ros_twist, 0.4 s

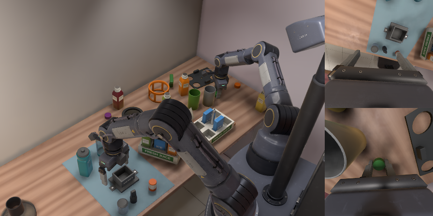R 486 -574 773, 0 0 -100, 71 -71 0, 33. L 498 251 961, 0 0 -100, 0 -100 0, 110. Base. Camera -95 878 2092, 39 -61 -68, -82 -57 4

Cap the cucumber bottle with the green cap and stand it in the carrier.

right_twist: {linear: {x: 0.000, y: 0.000, z: 0.025}, angular: {x: 0.00, y: 0.00, z: 0.00}}
right_gripper: {position: 0.029}
left_twist: {linear: {x: 0.000, y: 0.000, z: 0.000}, angular: {x: 0.00, y: 0.00, z: 0.00}}
left_gripper: {position: 0.110}
cmd_vel: {linear: {x: 0.000, y: 0.000}, angular: {z: 0.000}}
